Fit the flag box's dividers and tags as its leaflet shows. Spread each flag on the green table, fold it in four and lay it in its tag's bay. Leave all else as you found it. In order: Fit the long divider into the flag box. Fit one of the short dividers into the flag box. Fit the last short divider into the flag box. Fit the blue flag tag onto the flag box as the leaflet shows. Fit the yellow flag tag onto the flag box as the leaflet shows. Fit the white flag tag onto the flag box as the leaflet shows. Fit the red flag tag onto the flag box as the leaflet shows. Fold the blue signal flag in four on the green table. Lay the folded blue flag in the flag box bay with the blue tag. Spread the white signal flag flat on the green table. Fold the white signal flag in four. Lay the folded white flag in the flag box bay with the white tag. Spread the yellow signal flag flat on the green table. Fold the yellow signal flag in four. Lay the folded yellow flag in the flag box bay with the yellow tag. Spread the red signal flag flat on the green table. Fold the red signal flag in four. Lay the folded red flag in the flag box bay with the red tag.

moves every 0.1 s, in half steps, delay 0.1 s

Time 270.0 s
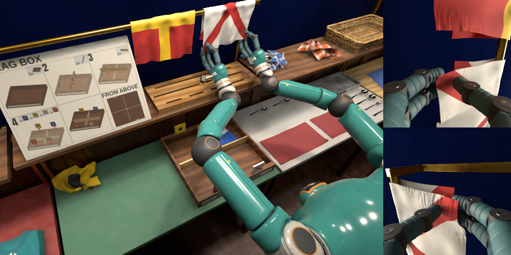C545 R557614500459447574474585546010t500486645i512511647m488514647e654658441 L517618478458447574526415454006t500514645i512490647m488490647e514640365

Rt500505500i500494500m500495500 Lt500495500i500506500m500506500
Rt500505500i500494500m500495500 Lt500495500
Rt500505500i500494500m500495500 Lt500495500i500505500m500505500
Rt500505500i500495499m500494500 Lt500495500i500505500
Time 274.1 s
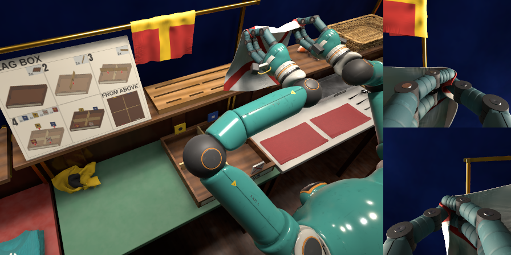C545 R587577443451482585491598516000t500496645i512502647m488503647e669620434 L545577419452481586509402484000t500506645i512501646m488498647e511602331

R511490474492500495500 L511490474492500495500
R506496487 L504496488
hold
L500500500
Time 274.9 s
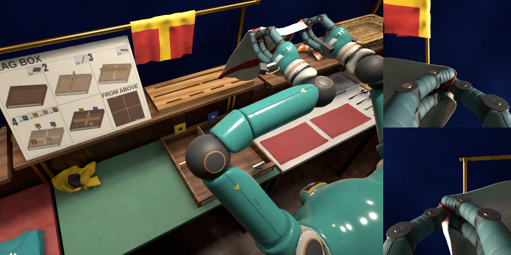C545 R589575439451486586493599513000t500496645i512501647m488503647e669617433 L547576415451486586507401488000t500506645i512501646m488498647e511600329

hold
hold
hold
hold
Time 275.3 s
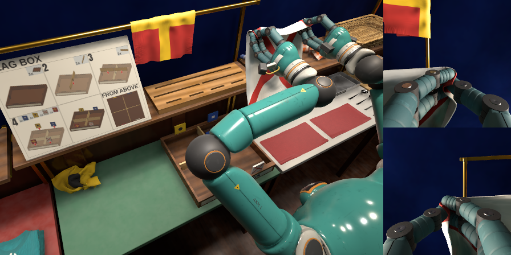C545 R589576439451486586493599513000t500496645i512501647m488503647e669617433 L547576415451486586507401488000t500506645i512501646m488498647e511600329

hold
hold
hold
hold
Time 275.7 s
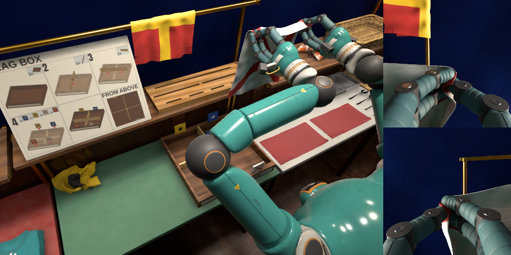C545 R589576439451486586493599513000t500496645i512501647m488503647e669617433 L547576415451486586507401488000t500506645i512501646m488498647e511600329

hold
hold
hold
hold
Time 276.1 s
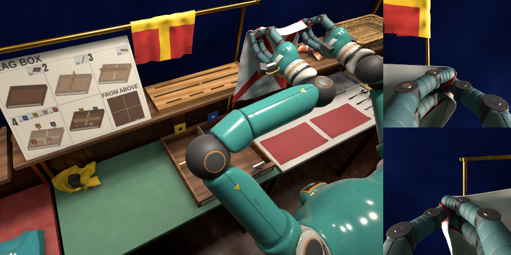C545 R589576439451486586493599513000t500496645i512501647m488503647e669617433 L547576415451486586507401488000t500506645i512501646m488498647e511600329

hold
hold
hold
hold
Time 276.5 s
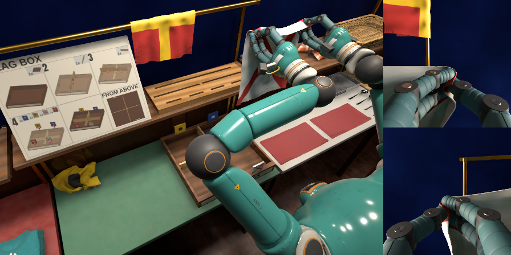C545 R589576439451486586493599513000t500496645i512501647m488503647e669617433 L547576415451486586507401488000t500506645i512501646m488498647e511600329

hold
hold
hold
hold
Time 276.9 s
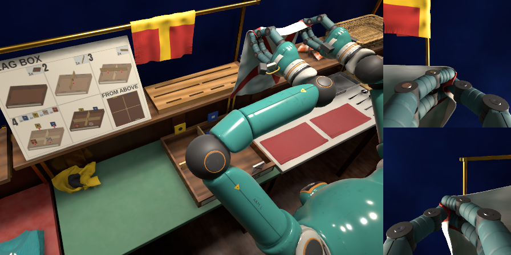C545 R589576439451486586493599513000t500496645i512501647m488503647e669617433 L547576415451486586507401488000t500506645i512501646m488498647e511600329

hold
hold
hold
hold
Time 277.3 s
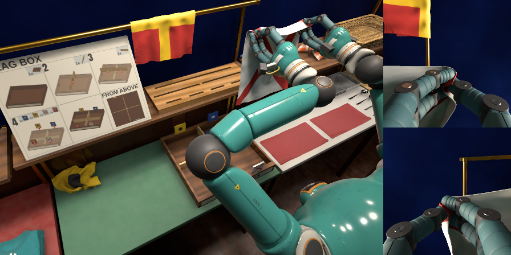C545 R589576439451486586493599513000t500496645i512501647m488503647e669617433 L547576415451486586507401488000t500506645i512501646m488498647e511600329

hold
hold
hold
hold
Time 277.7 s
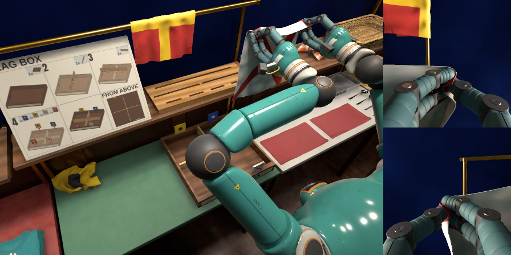C545 R589576439451486586493599513000t500496645i512501647m488503647e669617433 L547576415451486586507401488000t500506645i512501646m488498647e511600329

hold
hold
hold
hold
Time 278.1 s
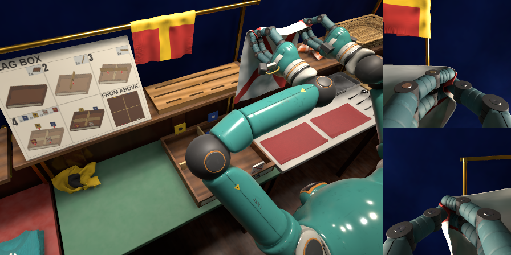C545 R589576439451486586493599513000t500496645i512501647m488503647e669617433 L547576415451486586507401488000t500506645i512501646m488498647e511600329

hold
hold
hold
hold
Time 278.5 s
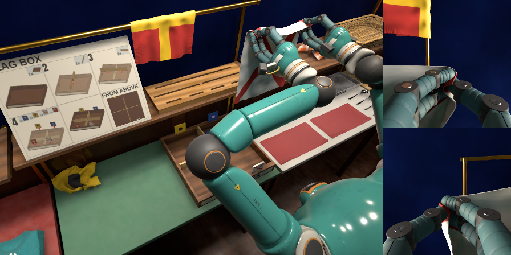C545 R589576439451486586493599513000t500496645i512501647m488503647e669617433 L547576415451486586507401488000t500506645i512501646m488498647e511600329

R499514498492500497500 L498514501494500496500
R497532499487500494500 L497532499486500492500
R497546499481500490500 L495546498481500490500
R497556499478500487500e500498500 L495556498478500487500
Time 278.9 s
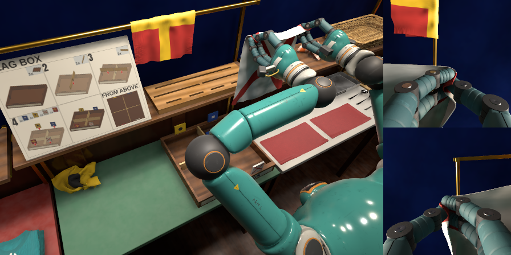C545 R589582439451495587498600504000t500496645i512501647m488503647e668618433 L546582415451495587503400496000t500506645i512501646m488498647e511601329

R497562497475500486500e510486494 L496564500475500486500
R497566497473500485500e519478488 L497566499475500484500e498504501
R497566497473500485500e523478487 L495566498473500485500e493510503
R496568500473500485500e521480488 L493568498473500485500e490516506
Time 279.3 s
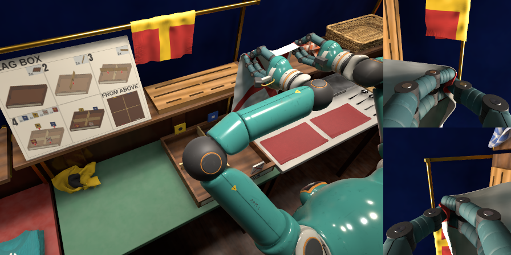C545 R588597439452517586509599485000t500496645i512501647m488503646e671615431 L545597415451517586492401515000t500506645i512501646m488499647e509603330

R495564498473500485500e515484490 L495564498475500484500e491512504
R497568499473500485500e510492494 L496568500473500485500
R499564496473500485500e509492495 L497566497473500485500
R499562492473500485500e502498499 L500564494473500485500
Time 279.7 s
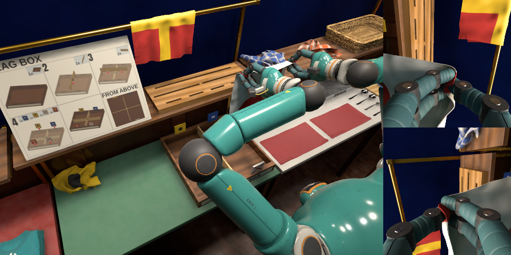C545 R587611438455539580519592467000t500496645i512501647m488503646e674612429 L544611414455539580481408534000t500506645i512501646m488499647e507606331

R500562489473500485500i500478487 L500562489473500485500
R500566489473500485500 L499564492473500485500
R500562489473500487500e500500500 L501562491475502484500
R500562489473500485500m500479488e502498499 L501564491473502485500
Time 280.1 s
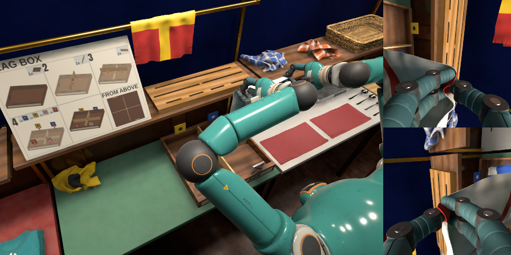C545 R587627435461560570530580447000t500496645i512500646m488502646e673613430 L545627411461561570470420553000t500506646i512501646m488499647e505609332

R500562489473500485500e495506504 L500562489473500485500
R499566492473500485500 L501564491473500485500
R500558494475500486500 L500560494476500488500
R501550491478500487500 L500552494479500489500
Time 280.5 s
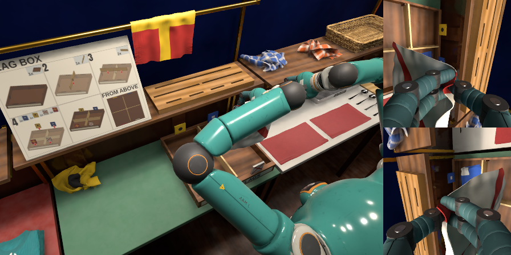C545 R588639433468575558537566435000t500496645i512500646m488502646e671616432 L545639409467575558463433565000t500506646i512501645m488499647e504613334

R501540491483500489500 L502542493483500489500
R500530496487500494500 L502530493486500492500
R499518498492500497500 L499516498
L500506500497500499500
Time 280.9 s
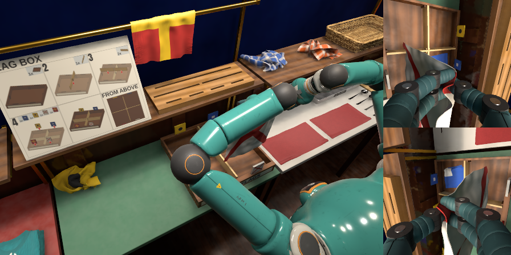C545 R588646432472582550540558429000t500496645i512500646m488502646e670619433 L545646408472582550460442571000t500506646i512501645m488499647e503615335

hold
hold
hold
B500501500
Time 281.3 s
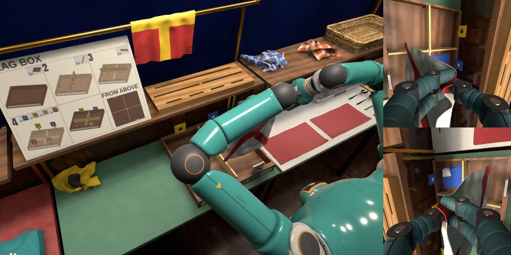C545 R588646432472582550540557429000t500496645i512500646m488502646e670619433 L545646408472582550460443571000t500506646i512501645m488499647e503615335

B501504500
B502507500
B502510500
B502513500
